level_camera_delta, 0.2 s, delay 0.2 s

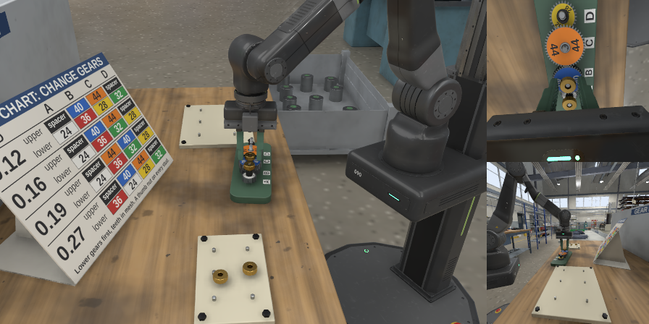R 17 462 827, 0 100 0, 100 0 -4, 29. Camera 529, 0 50 86, 100 0 0

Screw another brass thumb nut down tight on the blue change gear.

R500500500500495500486
